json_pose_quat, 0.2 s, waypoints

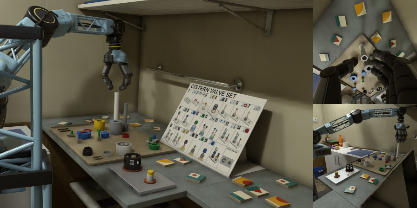R 739 -578 210, -6 -8 -99, -59 -80 10, 39, tips 0 -32 176, 30 30 178, 0 30 178, -30 30 178. Base. Camera -818 -86 447, 89 -41 -19, -40 -91 6
{"arm": {"position": [0.739, -0.578, 0.210], "rotation": [0.048, 0.950, -0.309, -0.018], "gripper": 0.039, "thumb": [0.000, -0.032, 0.176], "index": [0.030, 0.030, 0.178], "middle": [0.000, 0.030, 0.178], "ring": [-0.030, 0.030, 0.178]}, "base": [0.000, 0.000, 0.000]}

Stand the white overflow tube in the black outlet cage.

{"arm": {"position": [0.740, -0.576, 0.156], "rotation": [0.050, 0.949, -0.312, -0.020], "thumb": [0.000, -0.033, 0.175], "index": [0.030, 0.031, 0.178], "middle": [0.000, 0.031, 0.178], "ring": [-0.030, 0.031, 0.178]}}
